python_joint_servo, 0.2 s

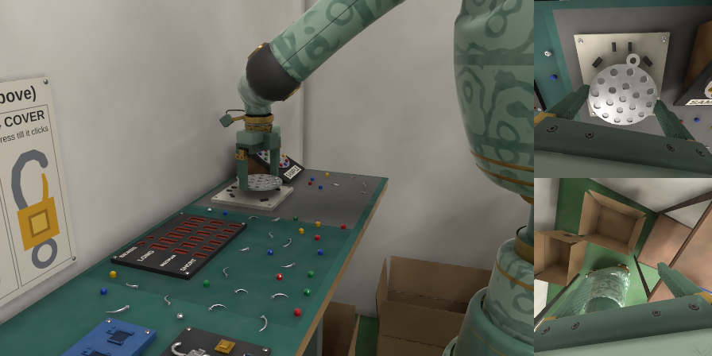R joints 32 -10 16 90 96 155 97, 479 -268 153, 0 0 -100, 0 -100 0, 110. L joints 26 47 -31 78 81 -97 80, 431 428 49, 0 0 -100, 64 -77 0, 107. Torso joints 420. Base. Camera -585 639 392, 93 -21 -31, -22 -97 -1
right.servo_j([0.566, -0.172, 0.272, 1.579, 1.680, 2.706, 1.688])
right.gripper.move(0.110)
left.servo_j([0.445, 0.814, -0.533, 1.357, 1.410, -1.697, 1.405])
left.gripper.move(0.107)
torso.move(0.420)
base.move(0.000, 0.000, 0.000)

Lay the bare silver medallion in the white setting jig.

right.servo_j([0.565, -0.172, 0.273, 1.579, 1.681, 2.705, 1.689])
left.servo_j([0.459, 0.800, -0.524, 1.321, 1.399, -1.698, 1.536])
left.gripper.move(0.095)
